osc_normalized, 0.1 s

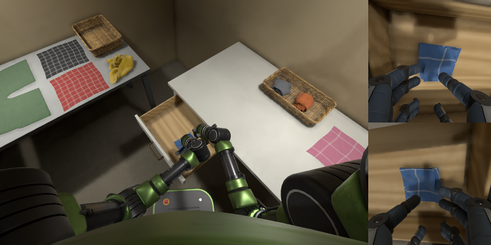R 446 -105 793, 6 14 -99, -82 -56 -13, 29, tips 0 -24 145, 12 22 146, -12 22 146. L 402 -41 793, 15 1 -99, 82 56 13, 29, tips 0 23 145, 12 -22 147, -12 -22 147. Base. Head -3 62. Camera 96 -4 1674, 47 -2 -88, -5 -100 0

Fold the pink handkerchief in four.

[0.004, 0.002, 0.019, -0.007, 0.004, -0.002, 0.46, 0.000, 0.000, 0.000, 0.000, 0.000, 0.000, 0.000, 0.000, 0.000, 0.005, 0.003, 0.021, -0.010, 0.010, -0.001, 0.47, 0.000, 0.000, 0.000, 0.000, 0.000, 0.000, 0.000, 0.000, 0.000, 0.000, 0.000, 0.000, 0.000, 0.000]
